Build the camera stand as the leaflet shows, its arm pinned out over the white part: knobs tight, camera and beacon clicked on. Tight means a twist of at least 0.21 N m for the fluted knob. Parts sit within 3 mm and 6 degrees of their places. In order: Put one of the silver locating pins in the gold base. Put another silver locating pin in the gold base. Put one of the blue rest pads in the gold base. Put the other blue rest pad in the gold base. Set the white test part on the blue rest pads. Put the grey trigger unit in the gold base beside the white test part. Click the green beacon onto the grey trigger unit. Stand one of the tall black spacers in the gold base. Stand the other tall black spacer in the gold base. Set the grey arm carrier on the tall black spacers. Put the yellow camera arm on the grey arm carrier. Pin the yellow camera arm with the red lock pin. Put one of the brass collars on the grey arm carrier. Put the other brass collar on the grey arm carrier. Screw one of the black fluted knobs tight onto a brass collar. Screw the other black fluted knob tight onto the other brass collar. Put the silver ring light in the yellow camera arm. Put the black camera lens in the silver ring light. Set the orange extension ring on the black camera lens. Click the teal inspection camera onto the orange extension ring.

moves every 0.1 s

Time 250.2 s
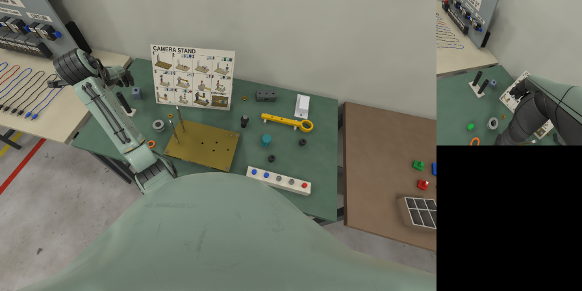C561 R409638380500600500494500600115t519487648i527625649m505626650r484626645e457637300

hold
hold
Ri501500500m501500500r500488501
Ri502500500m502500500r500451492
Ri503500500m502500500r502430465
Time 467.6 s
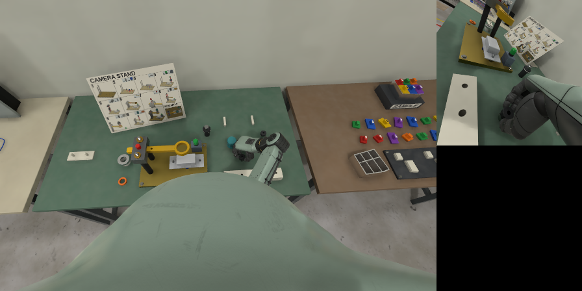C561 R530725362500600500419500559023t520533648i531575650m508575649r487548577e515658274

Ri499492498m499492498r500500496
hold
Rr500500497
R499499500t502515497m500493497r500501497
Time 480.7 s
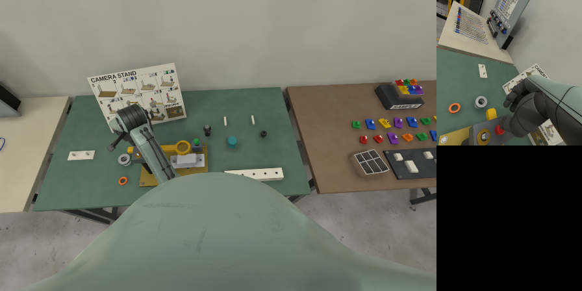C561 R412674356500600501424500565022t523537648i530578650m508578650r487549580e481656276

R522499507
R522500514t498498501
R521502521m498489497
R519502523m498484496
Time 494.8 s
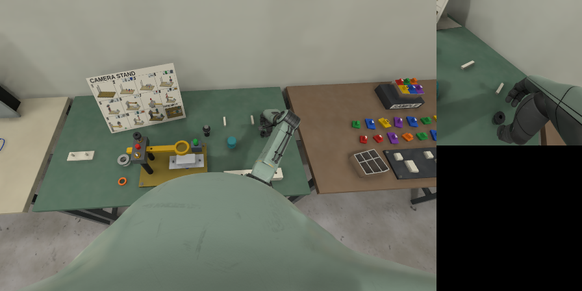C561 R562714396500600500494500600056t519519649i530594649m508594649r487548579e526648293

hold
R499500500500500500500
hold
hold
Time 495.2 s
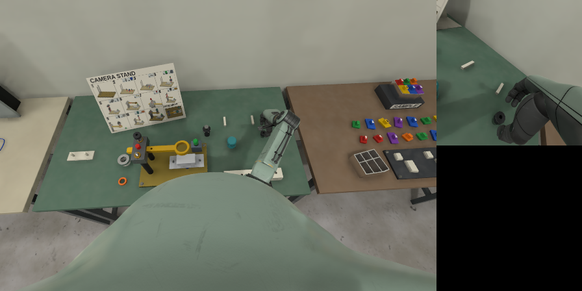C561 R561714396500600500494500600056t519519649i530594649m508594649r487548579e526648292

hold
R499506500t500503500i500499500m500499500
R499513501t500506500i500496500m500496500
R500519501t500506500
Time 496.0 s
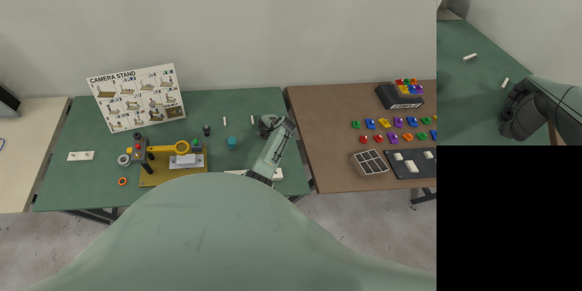C561 R561725397500600499494501600040t520527649i530587649m508586649r487548579e527646295

R500501499t500504500m500496500
R500500500i500497500m500496500
Rt500504500i500497500m500496500
Rt500504500i500497500m500496500
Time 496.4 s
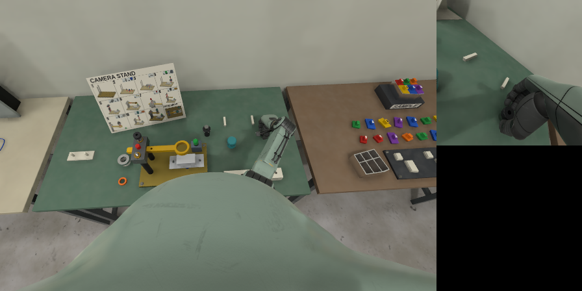C561 R561725397500600500494500600032t520531649i530583649m508581649r487548579e527646295

Rt500504500i500497500m500496500
Rt500504500i500497501m500496501
Rt500501500i500497500m500496500
Rt499499500i500496500m500501500
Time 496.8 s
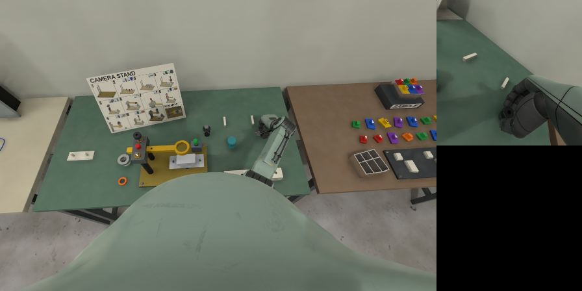C561 R561725397500600500494500600026t520533649i530579650m508578650r487548579e527646295

Ri500495500
hold
Rt500505499i500500499m500497500
Rt501510498i500499499m500495499r500501498
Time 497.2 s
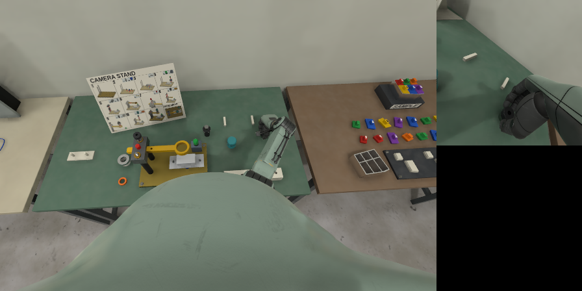C561 R561725397500600500494500600026t519533649i531577650m508578650r487548579e527646295

Rr500500496
R499498500t501509498i499496499m500496498
R497491499501499500500t501510498i499495499m500495498r500500497
R492483497r500500497
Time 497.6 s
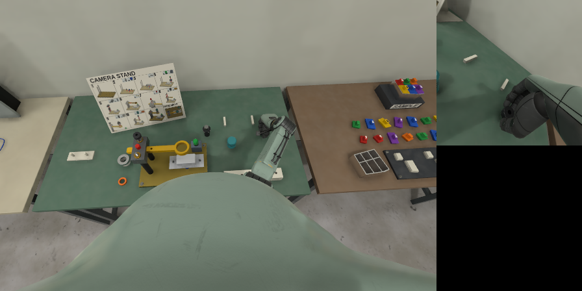C561 R560723396500600501493499600024t520535649i530577650m508578650r487549575e526647294

R479478492500497500500m500494498r500500497
R465475489499495500500t501511497i499494498r500501497
R458475486499494500500t501512497m500493498r500501497
R456475485500494500500t501514496i499493498r500501497
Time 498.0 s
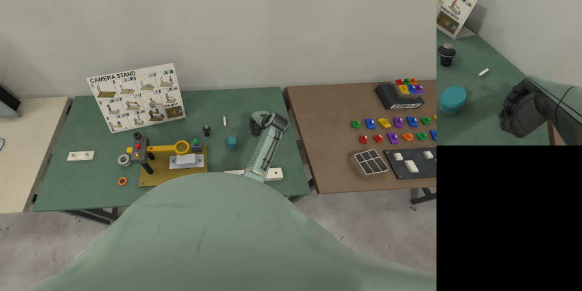C561 R545712391501600501486500599023t520535649i530577649m508577650r487550571e518653285

R455477485500494501500t501515496m499493497r500501497
R455477485499494501500
R455477486499494501500r500501498
R455478486499493501500
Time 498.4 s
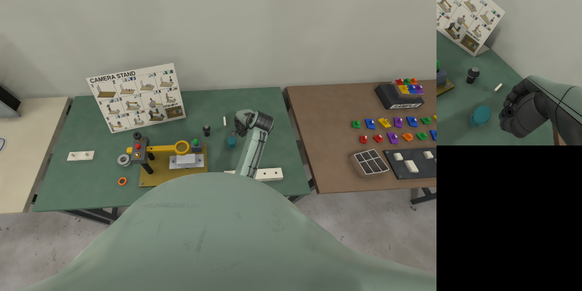C561 R526701385501600501477499597023t520535649i530577650m507577649r486551568e510658276

R455478485499493501500
R455477485499493501500
R454477485499494501500
R454477486500494501500
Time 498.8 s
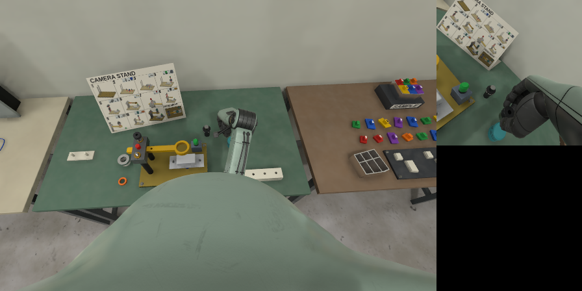C561 R506691378501600501468500595023t520535649i530577650m507577649r486551567e505660271

R455478486500493501500
R455478485499493501500
R454479484499493501500
R454480485499493501500
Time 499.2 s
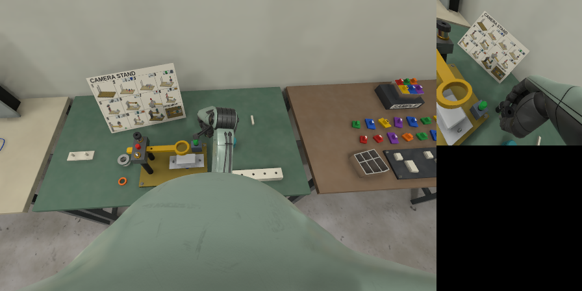C561 R486682371501600501459500591023t520535649i530577650m507577649r486551567e501660267

R453480484499493500500
R453481484500493500500
R453483483500493501500
R453484482499493501500
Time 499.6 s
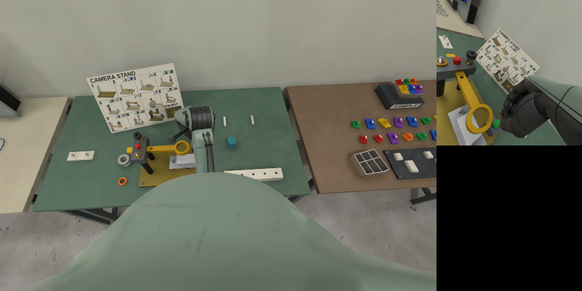C561 R466674364501600501450500586023t520535649i530577650m507577649r486551567e497661267

R453486481499493501500
R453488481500493501500
R453489480500493501500
R453490479499493501500
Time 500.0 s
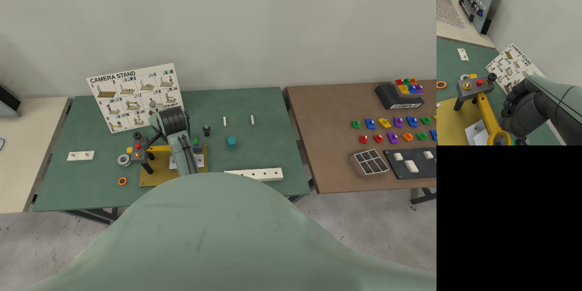C561 R445669355501600501441500581023t520535649i530577650m507577649r486551567e492660267

R452492478499493501500
R453494478500493501500
R455496479500494501500
R459498480500494501500t500514496r500501500
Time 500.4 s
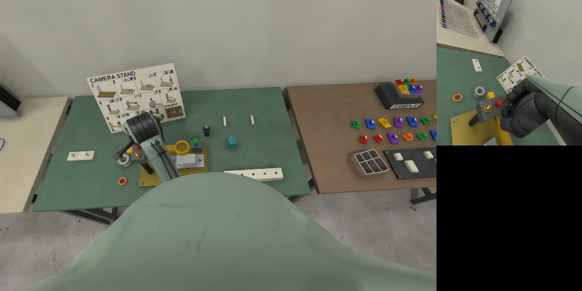C561 R425666345501600501433500575023t520535649i530577650m507577649r486551567e487660267

R468501485499495501500
R480504490
R491503495500499501500
Rt499512497m501494498
